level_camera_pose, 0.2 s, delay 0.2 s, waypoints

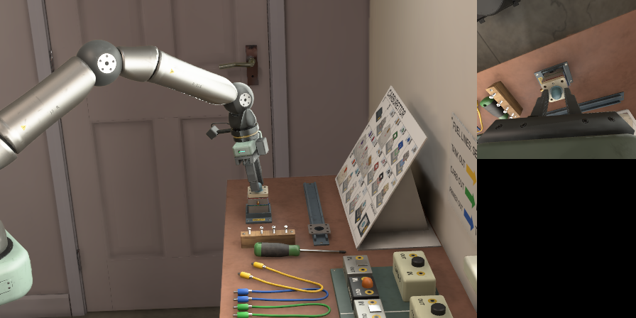R 7 759 1834, 16 99 -4, 26 0 96, 31. Base. Camera 845, -2 35 94, 100 5 0
R502690708516599496526500596031 B500500500

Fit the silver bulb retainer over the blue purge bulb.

R507682703515599496526499596060
